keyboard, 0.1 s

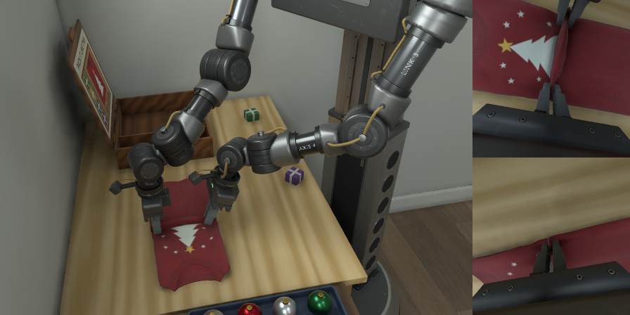R -226 833 859, 0 100 0, -20 0 98, 8. L -93 831 887, -37 93 -7, -20 0 98, 8. Base. Camera 1610, -1 58 81, 100 2 0

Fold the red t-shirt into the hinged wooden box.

R> r4 x1 L> d1 r4 x1
